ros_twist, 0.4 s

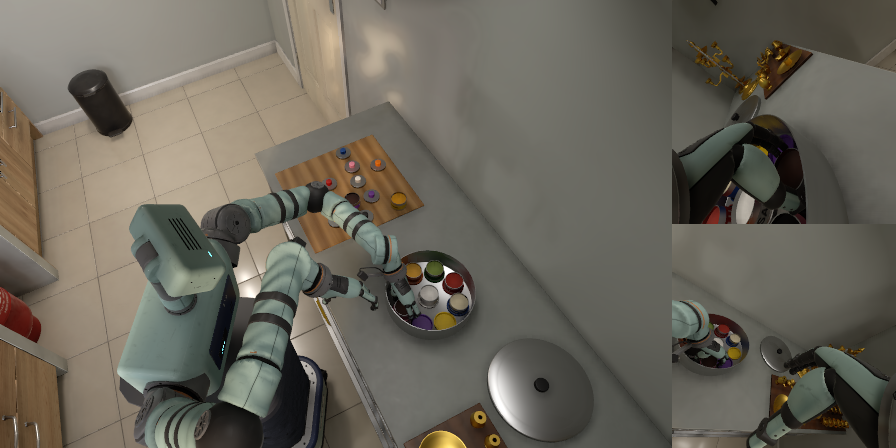R 404 21 367, 0 0 -100, 100 0 0, 81, tips 13 -10 103, 18 89 104, 3 90 105. L 525 157 42, 0 0 -100, -66 75 0, 56, tips 13 -5 104, 18 -74 105, 3 -74 105. Base. Camera 489 -365 1232, -12 55 -82, 99 8 -9

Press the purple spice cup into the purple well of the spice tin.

right_twist: {linear: {x: 0.000, y: 0.000, z: 0.000}, angular: {x: 0.00, y: 0.00, z: 0.00}}
right_gripper: {position: 0.081}
right_thumb: {thumb_x: 0.000, thumb_y: 0.000, thumb_z: 0.000}
right_index: {index_x: 0.000, index_y: 0.000, index_z: 0.000}
right_middle: {middle_x: 0.000, middle_y: 0.000, middle_z: 0.000}
left_twist: {linear: {x: -0.020, y: 0.044, z: 0.146}, angular: {x: 0.00, y: 0.00, z: -0.04}}
left_gripper: {position: 0.064}
left_thumb: {thumb_x: 0.000, thumb_y: 0.008, thumb_z: 0.000}
left_index: {index_x: 0.001, index_y: -0.009, index_z: 0.000}
left_middle: {middle_x: 0.000, middle_y: -0.009, middle_z: 0.000}
cmd_vel: {linear: {x: 0.000, y: 0.000}, angular: {z: 0.000}}
